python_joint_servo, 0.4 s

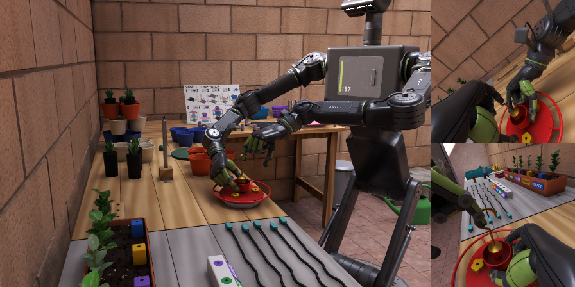R joints 52 38 -67 57 128 -46 -25, 563 -161 54, -25 67 -70, 93 38 3, 26, tips 19 21 124, 18 79 125, 6 45 63, -10 43 56, -22 42 51. L joints 70 9 -91 91 20 -57 70, 524 -130 140, 26 -16 -95, -82 48 -31, 42, tips 15 -7 124, 15 -84 126, 6 -44 74, -10 -40 66, -21 -39 59. Torso joints 431. Base. Camera 1415 610 469, -67 -70 -23, -72 69 0
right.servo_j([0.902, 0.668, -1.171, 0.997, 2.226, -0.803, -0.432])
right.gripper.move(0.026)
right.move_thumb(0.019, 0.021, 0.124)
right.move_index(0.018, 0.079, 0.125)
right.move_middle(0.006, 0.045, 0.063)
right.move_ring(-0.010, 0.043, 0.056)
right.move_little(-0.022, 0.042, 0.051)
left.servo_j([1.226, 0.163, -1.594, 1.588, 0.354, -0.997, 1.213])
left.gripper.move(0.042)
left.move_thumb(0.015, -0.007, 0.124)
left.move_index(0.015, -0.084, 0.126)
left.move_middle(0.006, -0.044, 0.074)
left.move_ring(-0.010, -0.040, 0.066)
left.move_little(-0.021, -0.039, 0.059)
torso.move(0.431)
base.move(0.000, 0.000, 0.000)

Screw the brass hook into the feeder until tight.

right.servo_j([0.890, 0.675, -1.175, 0.994, 2.220, -0.805, -0.440])
right.gripper.move(0.009)
right.move_thumb(0.019, 0.055, 0.112)
right.move_index(0.021, 0.037, 0.111)
left.servo_j([1.225, 0.167, -1.593, 1.567, 0.362, -0.999, 1.215])
left.move_index(0.011, -0.085, 0.125)
left.move_little(-0.021, -0.039, 0.058)
